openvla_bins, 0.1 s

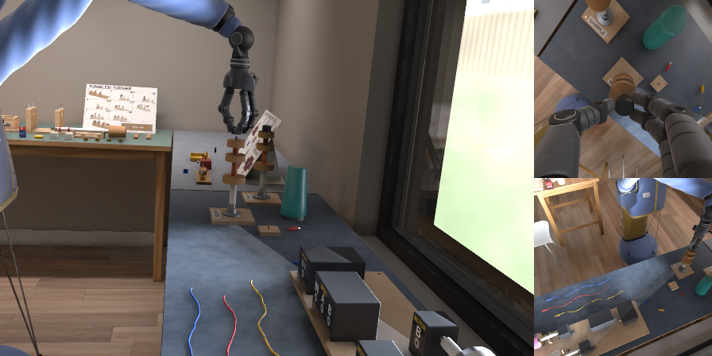R -96 -161 1702, -7 97 22, 75 20 -63, 21, tips 0 -23 176, 15 21 178, -15 21 178. Base. Camera 529, 7 -97 -22

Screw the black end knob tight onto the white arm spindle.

128 130 129 128 128 128 11 128 128 128 128 128 128 128 128 128 128 128 128
